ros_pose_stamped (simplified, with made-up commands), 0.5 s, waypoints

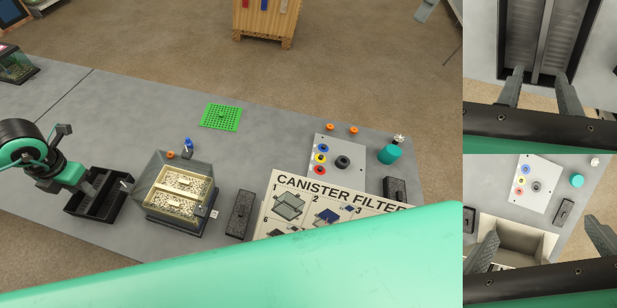R 457 -471 465, 0 0 -100, 0 -100 0, 110. L 436 326 105, -1 1 -100, -38 -92 0, 40. Base. Camera 123 -14 635, 55 -11 -83, -19 -98 0
right_pose: {position: {x: 0.4571, y: -0.4705, z: 0.4649}, orientation: {x: -1.000, y: 0.000, z: 0.001, w: 0.001}}
right_gripper: {position: 0.1100}
left_pose: {position: {x: 0.4365, y: 0.3262, z: 0.1052}, orientation: {x: -0.981, y: 0.194, z: 0.003, w: 0.003}}
left_gripper: {position: 0.0404}
base: {forward: 0.0000, left: 0.0000, turn_left: 0.000}

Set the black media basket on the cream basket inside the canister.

right_pose: {position: {x: 0.4575, y: -0.4706, z: 0.4648}, orientation: {x: -1.000, y: 0.000, z: 0.001, w: 0.000}}
left_pose: {position: {x: 0.4623, y: 0.3177, z: 0.0503}, orientation: {x: -0.981, y: 0.194, z: 0.003, w: 0.003}}
left_gripper: {position: 0.0362}
